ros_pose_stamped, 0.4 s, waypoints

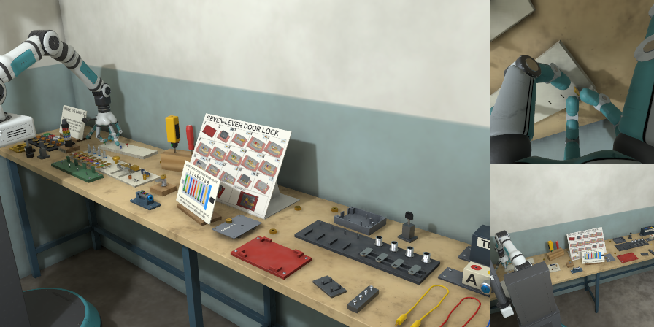R 693 132 26, 0 0 -100, 100 -5 0, 20, tips 0 -18 132, 113 -37 129, 11 15 133, -11 15 133, -109 -35 132. Base. Camera -876 -1740 750, 77 53 -35, 55 -83 -5
pose: {position: {x: 0.6932, y: 0.1318, z: 0.0261}, orientation: {x: 0.725, y: 0.689, z: -0.001, w: 0.002}}
gripper: {position: 0.0204}
thumb: {thumb_x: 0.0000, thumb_y: -0.0177, thumb_z: 0.1325}
index: {index_x: 0.1133, index_y: -0.0370, index_z: 0.1287}
middle: {middle_x: 0.0109, middle_y: 0.0147, middle_z: 0.1328}
ring: {ring_x: -0.0108, ring_y: 0.0151, ring_z: 0.1329}
little: {little_x: -0.1095, little_y: -0.0355, little_z: 0.1323}
base: {forward: 0.0000, left: 0.0000, turn_left: 0.000}

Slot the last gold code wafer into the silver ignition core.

pose: {position: {x: 0.6927, y: 0.1325, z: 0.0190}, orientation: {x: 0.725, y: 0.689, z: 0.000, w: 0.002}}
gripper: {position: 0.0213}
thumb: {thumb_x: 0.0000, thumb_y: -0.0192, thumb_z: 0.1329}
index: {index_x: 0.1134, index_y: -0.0371, index_z: 0.1285}
middle: {middle_x: 0.0110, middle_y: 0.0148, middle_z: 0.1327}
ring: {ring_x: -0.0116, ring_y: 0.0147, ring_z: 0.1328}
little: {little_x: -0.1132, little_y: -0.0366, little_z: 0.1285}
